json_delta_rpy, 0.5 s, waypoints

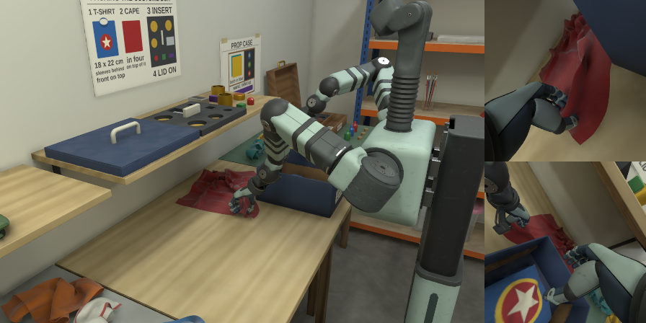R 445 -216 192, 0 0 -100, 97 26 0, 65, tips 13 1 104, 18 78 105, 3 78 105, -11 79 102. L 516 -17 12, 0 0 -100, -100 0 0, 28, tips 14 -25 103, 18 -65 105, 3 -65 104, -11 -66 103. Base. Camera -39 1008 693, 44 -81 -39, -88 -48 0

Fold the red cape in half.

{"right": {"position": {"x": -0.1, "y": 0.1, "z": 0.1}, "grip": 0.81, "thumb": {"thumb_x": 0.1, "thumb_y": 0.0, "thumb_z": 0.0}, "index": {"index_x": 0.0, "index_y": 0.2, "index_z": 0.0}, "middle": {"middle_x": 0.0, "middle_y": 0.2, "middle_z": 0.0}, "ring": {"ring_x": 0.1, "ring_y": -0.5, "ring_z": -0.1}}, "left": {"position": {"x": -2.5, "y": 0.2, "z": -3.5}, "rotation": {"roll": 0.1, "pitch": 0.4, "yaw": -0.1}, "grip": 0.57, "thumb": {"thumb_x": -0.8, "thumb_y": 16.0, "thumb_z": 1.8}, "index": {"index_x": 0.0, "index_y": -2.9, "index_z": -0.2}, "middle": {"middle_x": 0.0, "middle_y": -3.0, "middle_z": 1.0}, "ring": {"ring_x": 0.0, "ring_y": -1.6, "ring_z": 0.0}}}
